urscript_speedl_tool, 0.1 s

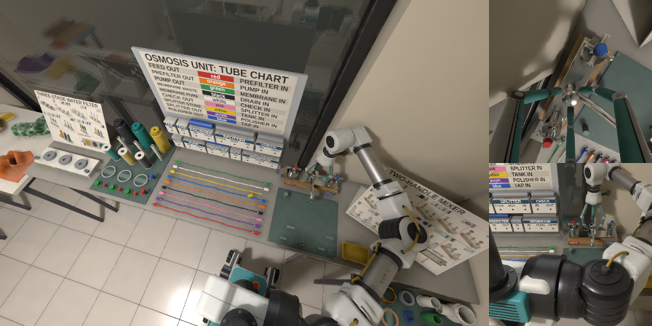R 348 878 455, 1 100 3, -31 3 -95, 42, tips 0 -27 199, 24 14 200, -23 14 200. Base. Camera 975, 0 86 51, 100 1 0

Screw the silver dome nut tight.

speedl(in_tool([0.000, 0.000, 0.000, 0.00, 0.00, 0.00]), a=5)
rq_move(205)
set_thumb([0.000, 0.040, 0.000])
set_index([-0.040, -0.026, 0.000])
set_middle([0.026, -0.015, 0.000])
set_base([0.000, 0.000, 0.00])
